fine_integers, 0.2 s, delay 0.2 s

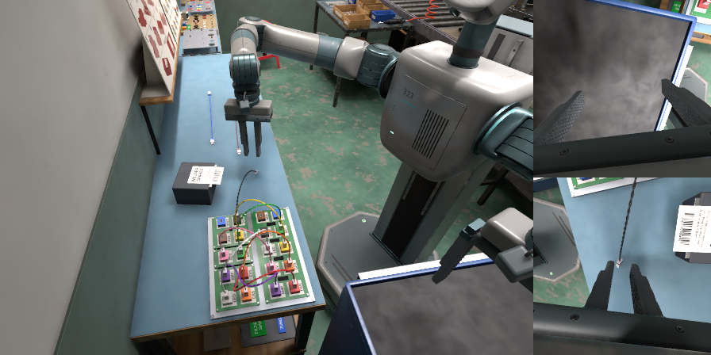R 505 -257 919, 0 8 -100, 79 -61 -5, 27. L 452 399 1063, 0 0 -100, 0 -100 0, 128. Base. Camera 805 403 1509, -33 -63 -70, -88 47 -1
50526,-25661,91884,-27575,-13461,-594,2688,45242,39929,106314,-31413,1,44,12800,0,0,0

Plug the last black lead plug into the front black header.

47500,-25858,89824,-31172,-10675,-1622,2688,45244,39913,106319,-31417,0,49,12800,9,-1,-4
